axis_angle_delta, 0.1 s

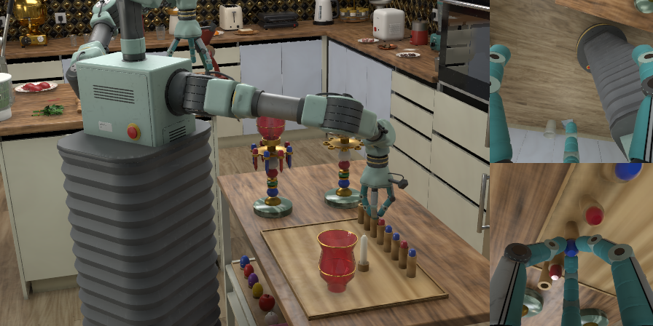R 366 -569 83, 0 0 -100, -72 70 1, 13, tips 0 -15 146, 13 7 147, -13 7 146. L 432 135 448, 0 0 -100, 0 -100 0, 142, tips 0 82 147, 71 -41 147, -71 -41 147. Base. Camera -1266 -1237 883, 77 53 -34, 55 -83 -4

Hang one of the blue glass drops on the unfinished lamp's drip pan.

right position: 0.0 -0.1 2.2; rotation: -0.31 -0.95 -0.02 0.1; gripper: 0.0; thumb: 0.0 0.8 -0.4; index: -1.2 -0.7 -0.6; middle: 1.2 -0.6 -0.6
left position: 0.0 0.0 0.0; rotation: -0.78 -0.59 0.21 0.1
base: 0.0 0.0 0.0
